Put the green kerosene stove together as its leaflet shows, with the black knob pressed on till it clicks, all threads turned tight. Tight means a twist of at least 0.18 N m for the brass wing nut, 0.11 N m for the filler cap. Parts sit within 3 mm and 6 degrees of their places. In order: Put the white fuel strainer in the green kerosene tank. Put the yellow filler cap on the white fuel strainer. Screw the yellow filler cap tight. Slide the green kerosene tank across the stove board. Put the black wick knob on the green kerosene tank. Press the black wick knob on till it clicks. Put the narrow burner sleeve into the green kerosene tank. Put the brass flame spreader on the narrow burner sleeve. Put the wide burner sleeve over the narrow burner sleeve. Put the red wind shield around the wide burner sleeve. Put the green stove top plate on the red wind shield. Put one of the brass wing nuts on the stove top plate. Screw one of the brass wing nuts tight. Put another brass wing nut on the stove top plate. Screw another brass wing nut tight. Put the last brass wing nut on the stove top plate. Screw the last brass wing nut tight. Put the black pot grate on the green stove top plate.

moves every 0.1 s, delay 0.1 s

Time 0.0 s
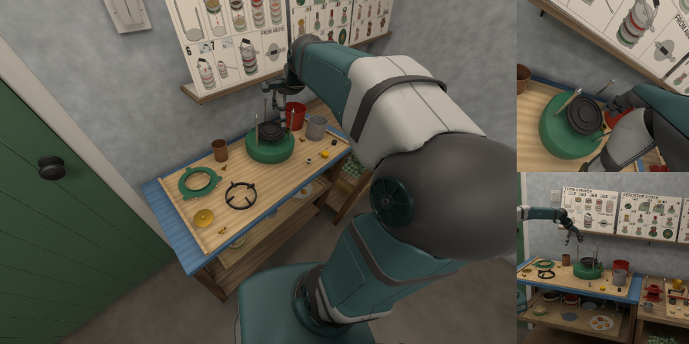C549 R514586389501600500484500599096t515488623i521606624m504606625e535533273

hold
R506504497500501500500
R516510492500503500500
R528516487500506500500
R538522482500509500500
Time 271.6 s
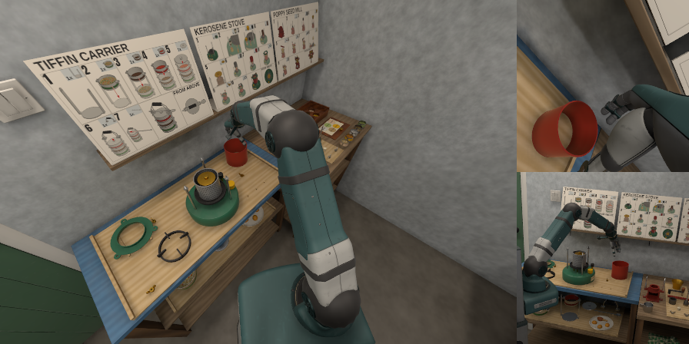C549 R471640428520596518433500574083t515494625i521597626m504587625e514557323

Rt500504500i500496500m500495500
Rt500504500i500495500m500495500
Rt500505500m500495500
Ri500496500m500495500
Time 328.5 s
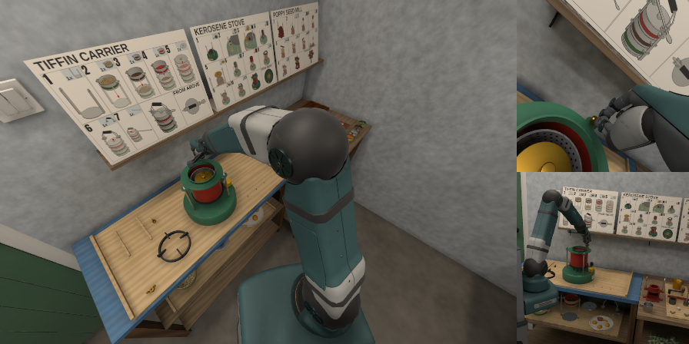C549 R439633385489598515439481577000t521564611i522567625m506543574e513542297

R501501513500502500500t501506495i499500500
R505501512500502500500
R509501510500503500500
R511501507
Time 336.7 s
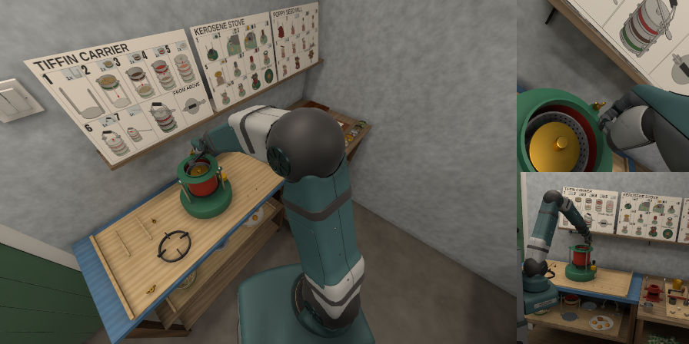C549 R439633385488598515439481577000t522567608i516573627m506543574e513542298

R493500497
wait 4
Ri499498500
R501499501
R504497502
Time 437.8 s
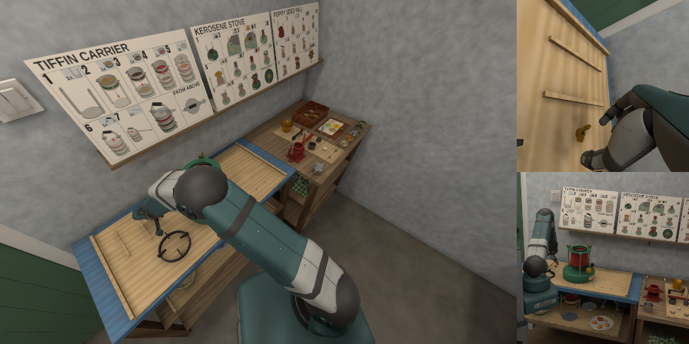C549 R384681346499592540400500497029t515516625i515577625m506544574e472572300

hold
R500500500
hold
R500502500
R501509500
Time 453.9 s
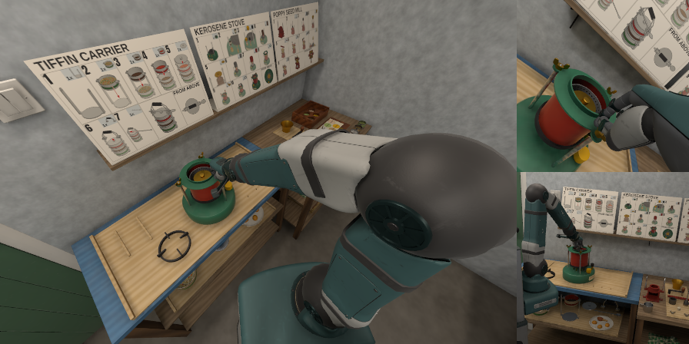C549 R462633358489598515440481578000t521565611i522569626m506544574e531534275

R505500511500502500500
R508500509500503500500
R510500506500503500500
R512500502500503500500i498494499
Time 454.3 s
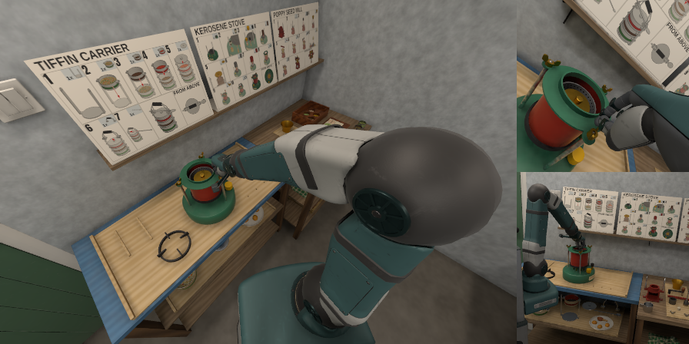C549 R464633362489598515443482580000t522566610i522571626m506544574e531534275

R513500499i497490498
R512500496501502500500i497489498
R511500493i499488498
R508500490500500500500t501504496i500488498
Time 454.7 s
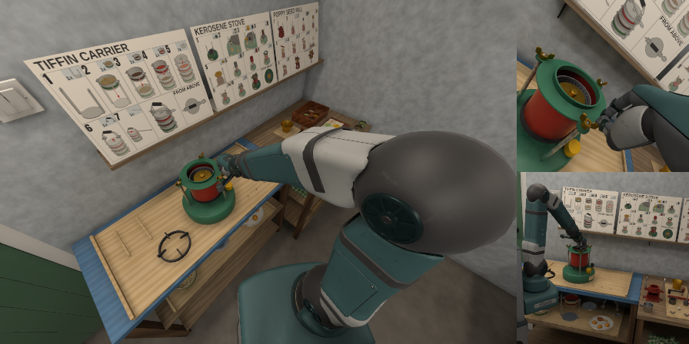C549 R469633361489598516445481582000t521566610i519570626m506544574e533533272

R504500489i501487497
R499500489500498500500i502486496
R496500489500497500500i502490497
R493500491500497500500t501505497i501496499
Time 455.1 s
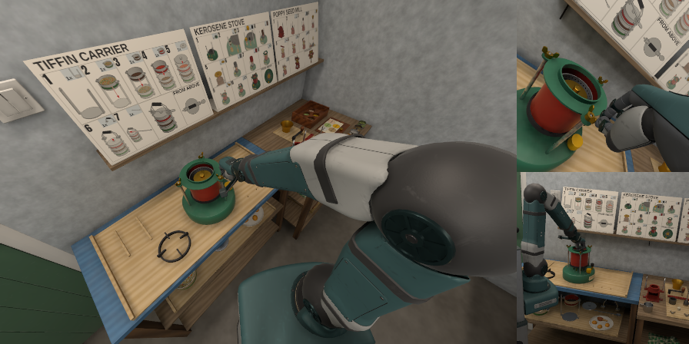C549 R470633357489598516444481581000t521565610i522568626m506544574e535533269

R491500493499497500500i499498500
R488500497499497500500i499498500
R487500500500497500500i499496500
R487500504t501505496i499493499
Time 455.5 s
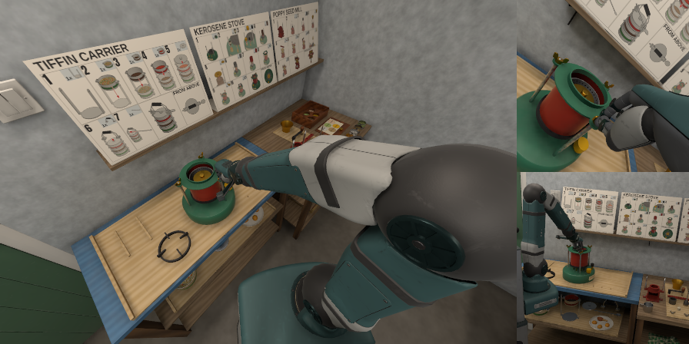C549 R466633355489598515441481579000t521566610i521570626m506544574e534533271

R489500507i500492498
R492500509i500492498
R493500510
R496501508i500495499
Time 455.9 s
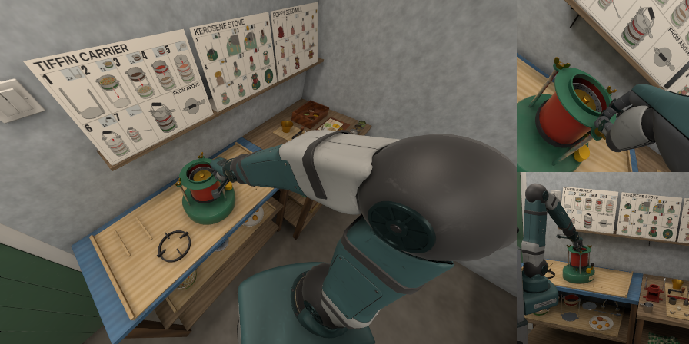C549 R463633358489598515440481578000t521565610i521568626m506544574e531534274

Rt501505497
R501500501
hold
R501500501500501500500
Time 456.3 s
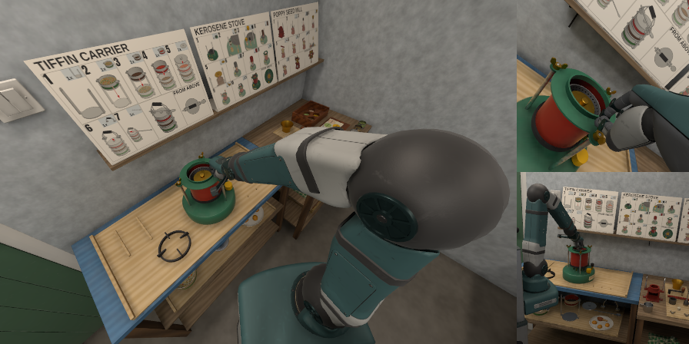C549 R462633359489598515440481578000t522565611i521569626m506544574e531534275

R502500505t500505496
R504500509500502500500
R507500510500503500500
R510500508500503500500
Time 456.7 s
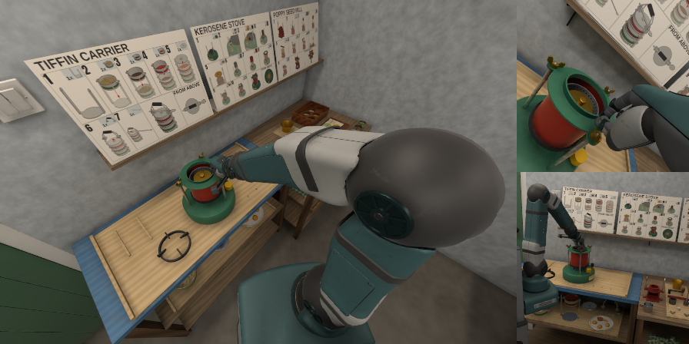C549 R463633361489598515442481579000t521566610i522569626m506544574e530534276

R512500504500503500500
R512500500
R512500497500502500500i500494499
R511500494
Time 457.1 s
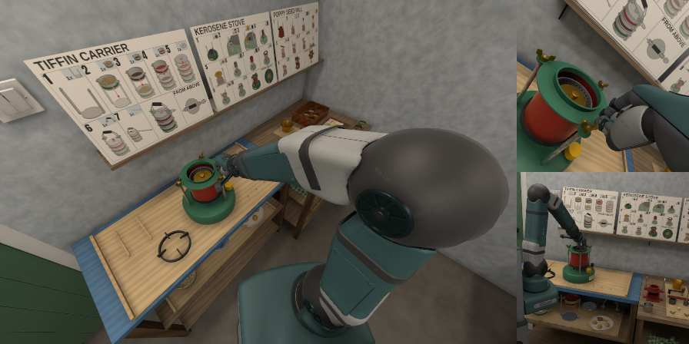C549 R467633362489598516445481581000t521566610i522570626m506544574e532534274

R509500491i500494499
R506500489
R502500488500499500500i500494499
R498500488500498500500
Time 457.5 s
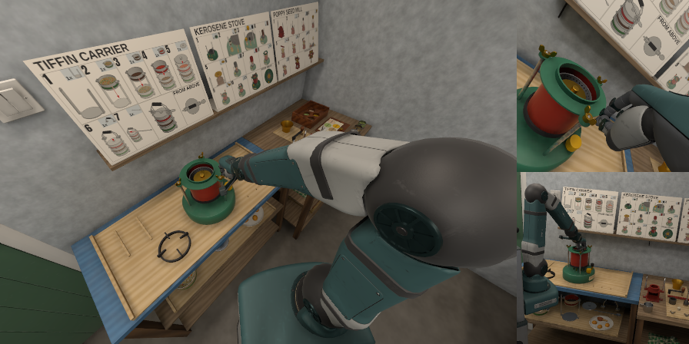C549 R470633358489598516445481581000t521566610i522571626m506544574e534533270

R494500490500497500500i500495499
R491500492500497500500
R489500496500497500500
R487500498500497500500
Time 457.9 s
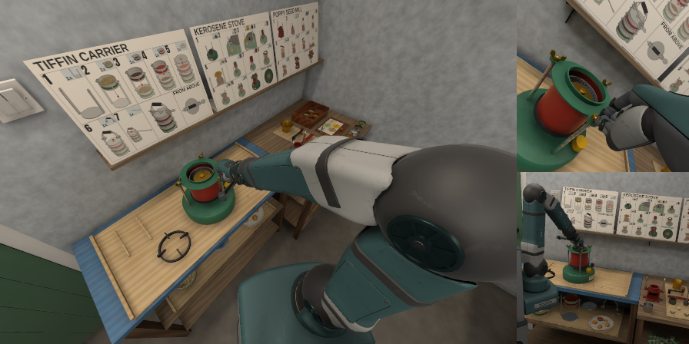C549 R468633355488598516442481579000t521566610i522570626m506544574e534533270

R486500502
R488500506500499500500t501504496
R491500509
R493500511i500496499
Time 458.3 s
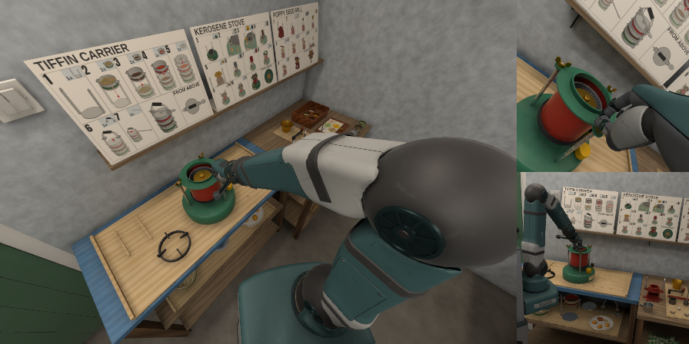C549 R463633356488598515440481578000t522566610i522569626m506544574e532534273

R497500512500501500500
R502500511500502500500i500495499
R506500510500503500500
R509500509500503500500
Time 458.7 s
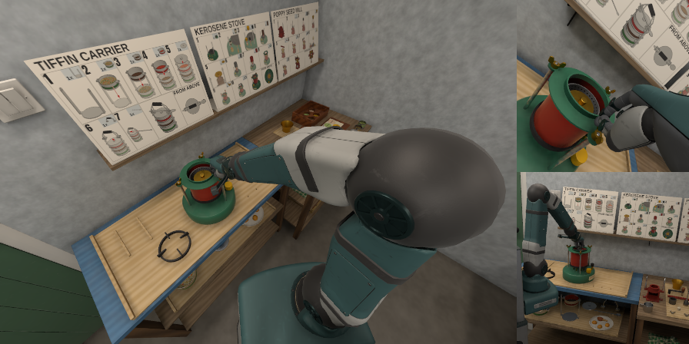C549 R463633361489598515442481579000t522566609i523570625m506544574e530534276

R511500506500503500500
R512500502
R512500498500502500500
R512500495
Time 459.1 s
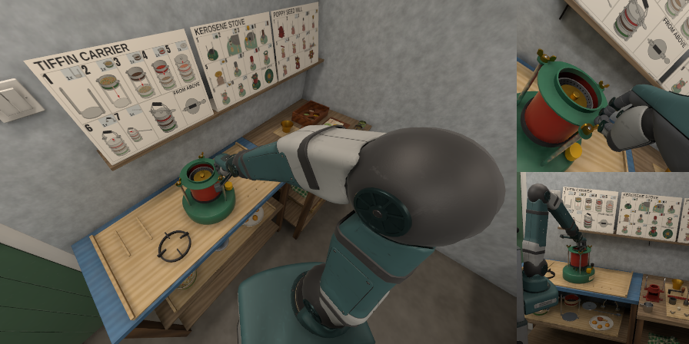C549 R467633362489598516444481581000t522566609i523571626m506544574e532534275

R510500492500501500500i500494499
R507500490t500504497i500494499
R503500489500499500500
R500500488500498500500
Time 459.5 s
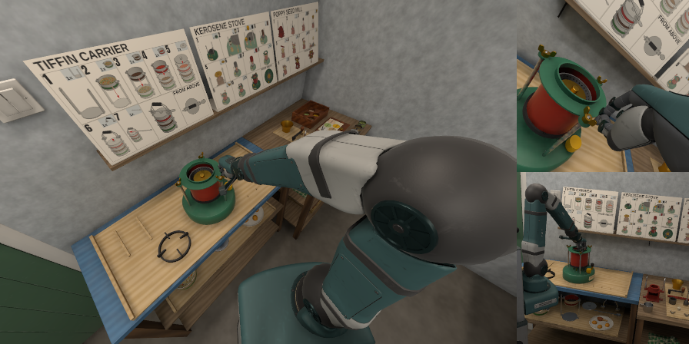C549 R470633359489598516445481582000t522567609i523571626m506544574e534533271

R496500489500497500500i500495499
R492500491500497500500
R489500494500497500500
R487500496500497500500
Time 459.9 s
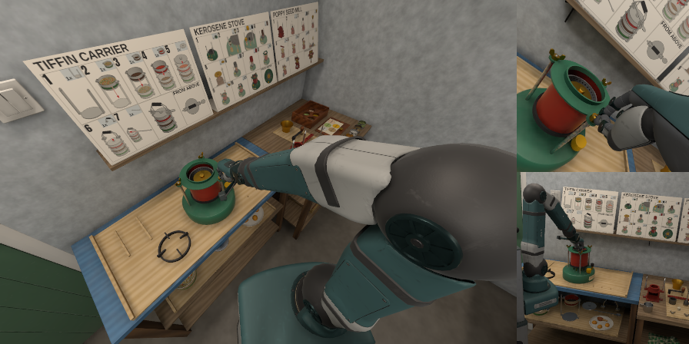C549 R468633355489598516443481580000t522566609i523571626m506544574e534533270

R487500501
R487500505500498500500i500496499
R489500508
R491501510500500500500
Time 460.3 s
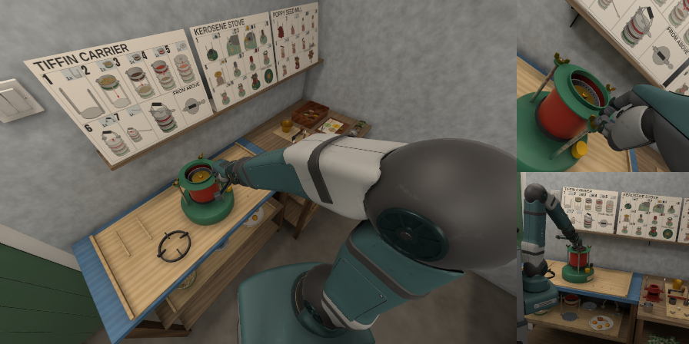C549 R464633356488598515440481578000t522566609i523569625m506544574e532534273

R494501512500501500500i500498500
R497501513500502500500
R499501509
hold
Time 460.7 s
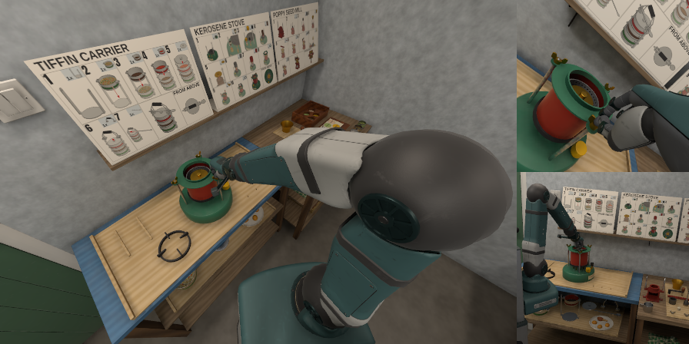C549 R462633360489598515441481579000t522565609i523569625m506544574e530534276

R499499499500500500500
R498496496500499500500i500499500
R498491496
R498487496
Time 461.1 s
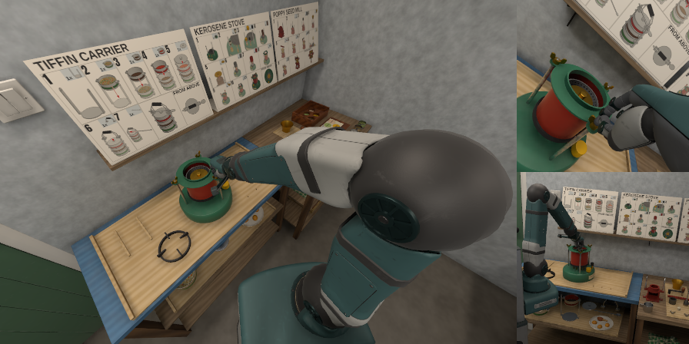C549 R462632358489598515441481578000t522566609i523570625m506544574e532534273

R499491498
hold
R500500500
hold
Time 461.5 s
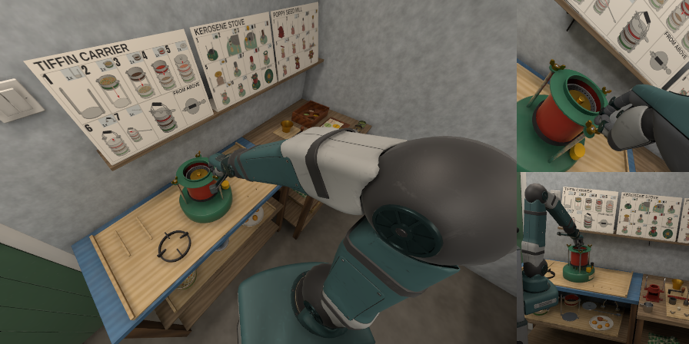C549 R462629358488598515441481578000t522567609i524571625m506544574e533533272

hold
hold
R505503498
R509506495500501500500
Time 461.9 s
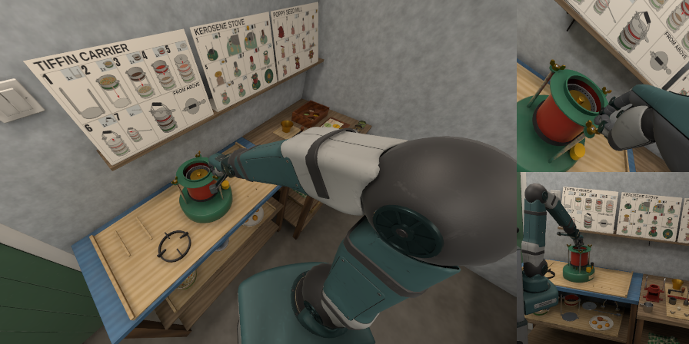C549 R462629358488598515441481578000t522567609i524571625m506544574e533533272

R508509496
R503510499
R497508499500499500500
R492503498500498500500
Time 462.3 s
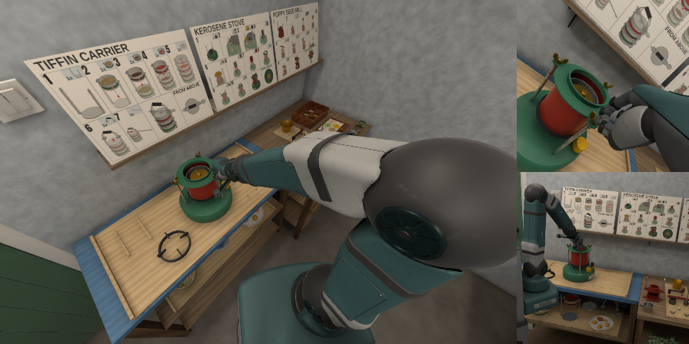C549 R465633356488598515441481579000t522567609i524571625m506544574e533533272

R491500499500498500500
R490500501500498500500
R491500504
R492500506
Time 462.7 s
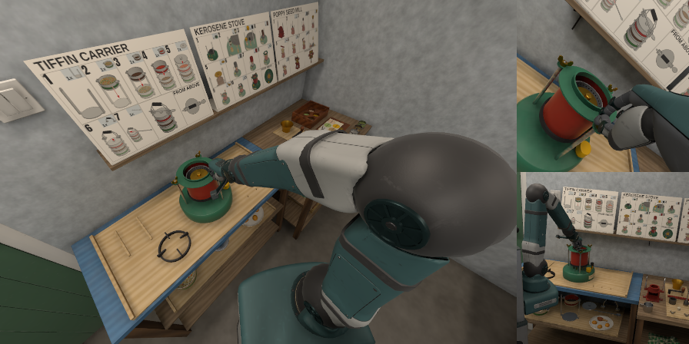C549 R461634356488598515439481577000t522567609i523571625m506544574e531534274

R493500509
R495500510
R498500510500501500500i500498500
R501500510
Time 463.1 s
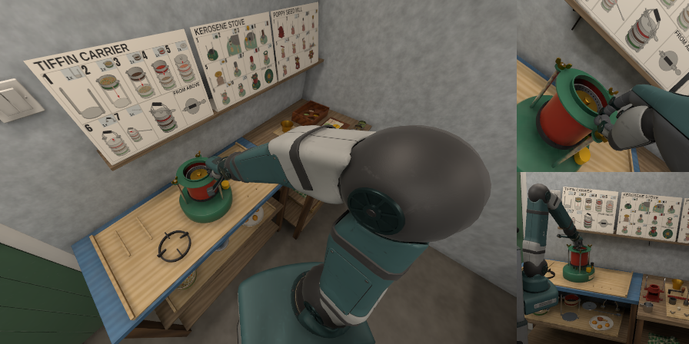C549 R458634360488598515439481577000t522567609i524571625m506544574e529534277

R502500506500501500500
hold
R500498497i500498500
R499495494500499500500
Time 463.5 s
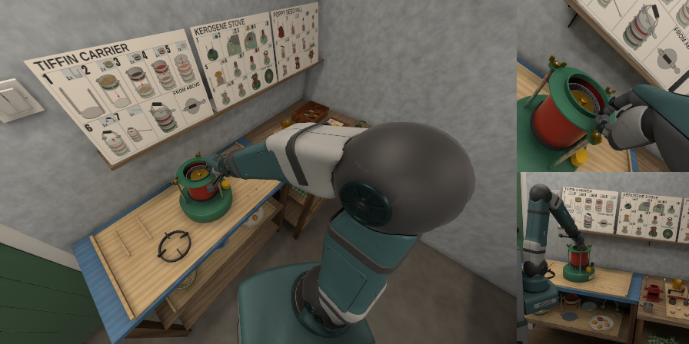C549 R459634362489598515440481578000t522567609i524571626m506544574e528534278

R499491494
R500488496
R500492498500500500500
hold
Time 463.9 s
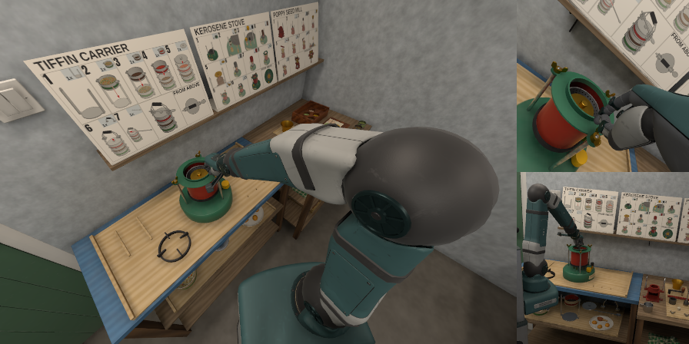C549 R458630360488598515439481577000t522567608i524572626m506544574e531534275

R500500500
hold
Rt502491507i497493498
Rt500476514i497495499
Rt501477512i497497499
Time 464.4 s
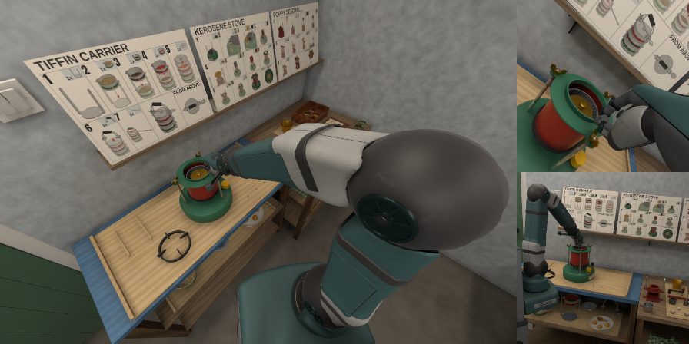C549 R458630359488598515439481577000t523559614i522569625m506544574e531534275

Rt502479509
Rt504482504i500501500
Rt505482503i500501501
Rt506486502
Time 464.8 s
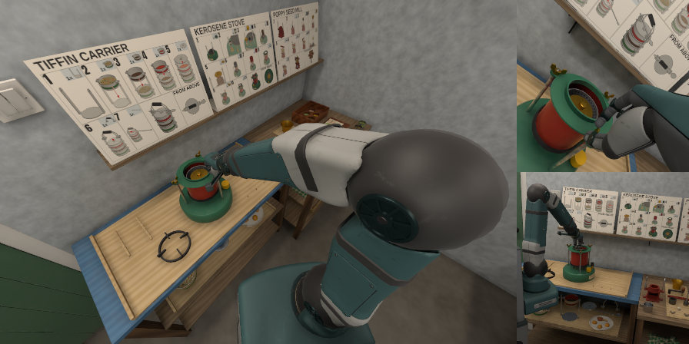C549 R458630359488598515439481577008t526534624i521569625m506544574e531534275

Rt507492500
Rt507497500
Rt507499499
Rt506499499
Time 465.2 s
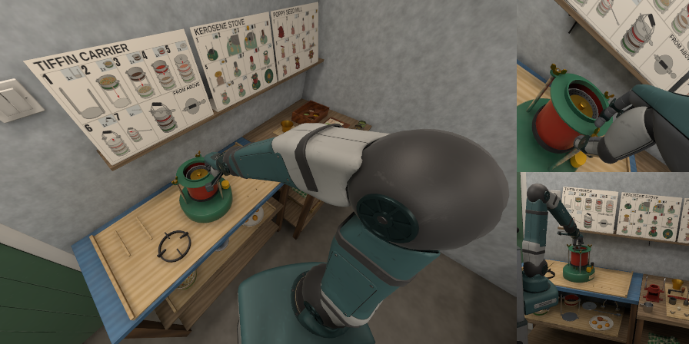C549 R458630359488598515439481577016t535526624i521569626m506544574e531534275

Rt506500499
Rt506500499
R500499500500499499500t507500499
R499499501502495495500t506500499
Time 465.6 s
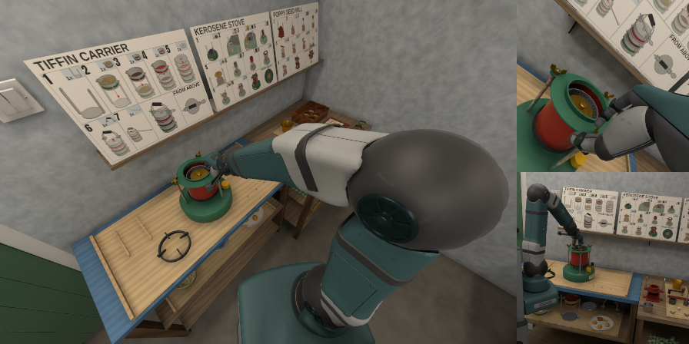C549 R458629359489598515439481577016t543526623i521569626m506544574e531534275

R498499502504490490500t504500499
R497499503507484485500
R496499504509478481500
R495499504509475479500
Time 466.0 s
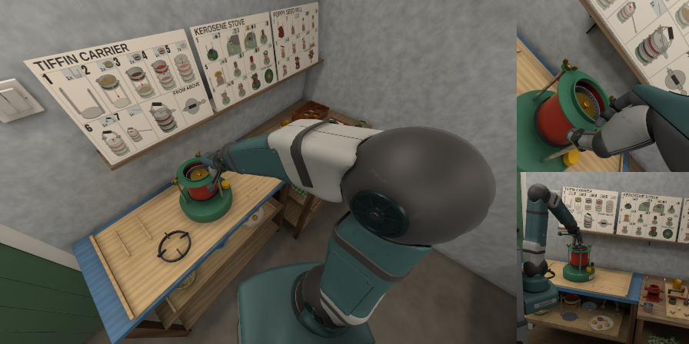C549 R458629361504597523420489559016t547526622i521569626m506544574e529534277

R495499504509474479500
R495499504509473479500
R496499504509472479500
R497499504509472480500
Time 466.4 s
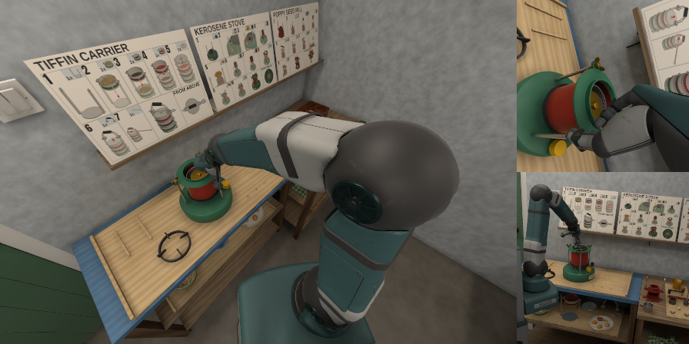C549 R457628364521589541404512524016t547526622i521569626m506544574e526535280

R497500503509472481500
R497500503508472482500
R498499504508473483500
R499501504506477486500
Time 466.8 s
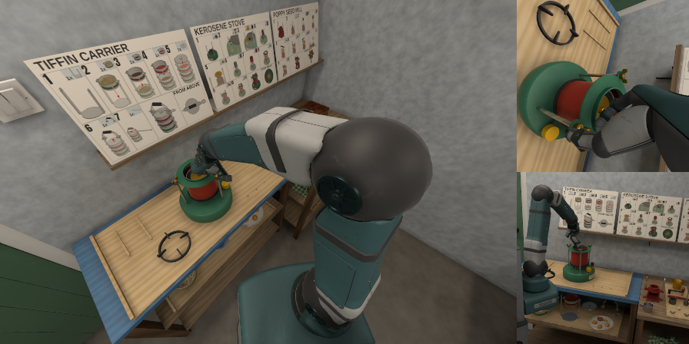C549 R456628366522576561408537488016t547526622i521569626m506544574e523535282

R500503503504483489500
R500509501502490494500
R500513500
R500509500
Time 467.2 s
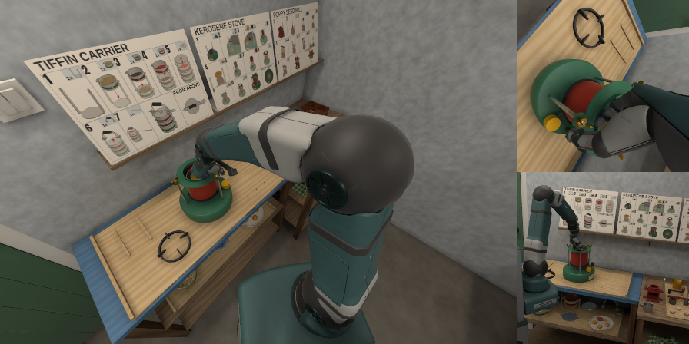C549 R455631367519571568415547474016t547526622i521569626m506544574e521536284

R501503500
R501500500500500500500
hold
Rt499507500i500493499
Rt498520497i501487497
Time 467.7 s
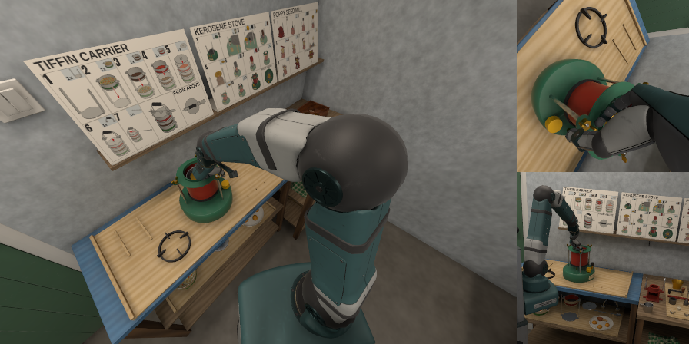C549 R455632367519571568415547475016t547526622i521569626m506544574e521536284

Rt497520497i500487497
Rt498518496i500487496
R500500500t496521494i499488496
Rt497522491i499488495
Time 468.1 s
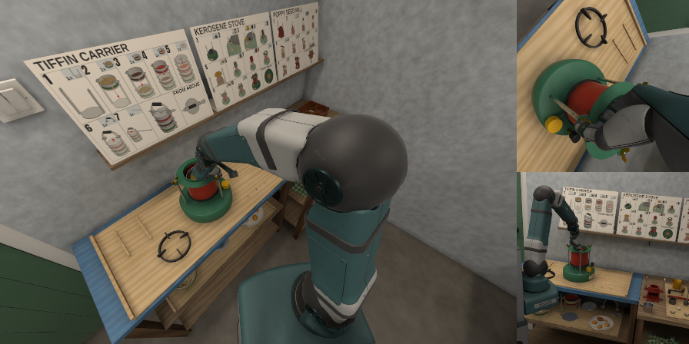C549 R455632367519571568415547474000t545543620i521555623m506544574e521536284

Rt496524489i499489496
Rt496523488i499490496
Rt496521488i499490496
Rt496518489i499489496
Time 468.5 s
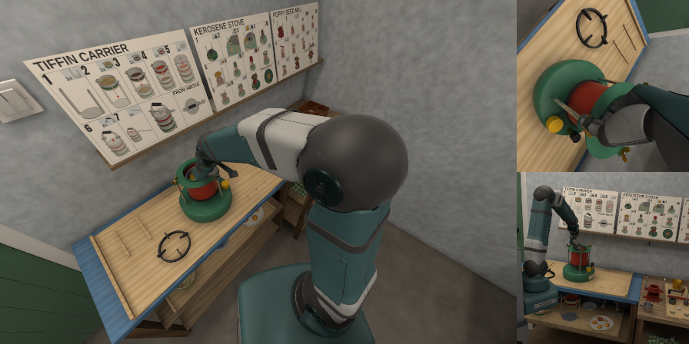C549 R455632367519571567416547474000t544551618i521550622m506544574e520536284

hold
hold
hold
Rt503492503i500510503
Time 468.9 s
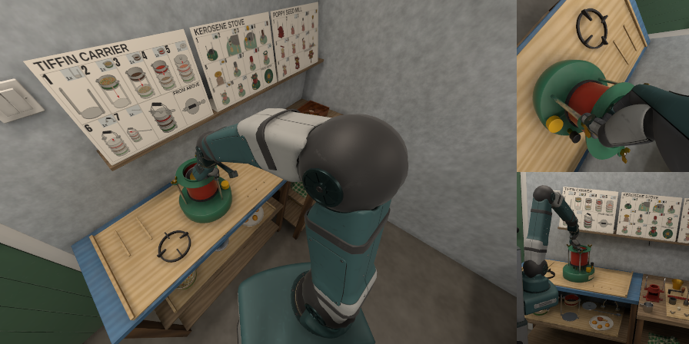C549 R455632366519571568416547474000t544553616i520547622m506544574e521536284

Rt512479503i500507501
Rt513476503i499507500
Rt512479501i499507500
Rt500483502i500510502
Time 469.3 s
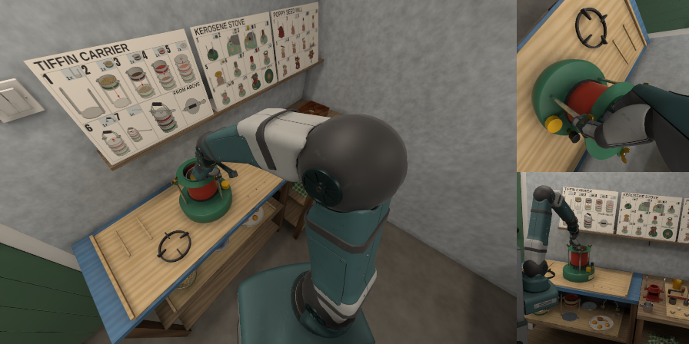C549 R455632367519571568415547474000t555534619i520554622m506544574e521536284

Rt493492502i501513503
Rt490497502
Rt493501501
Rt496502501
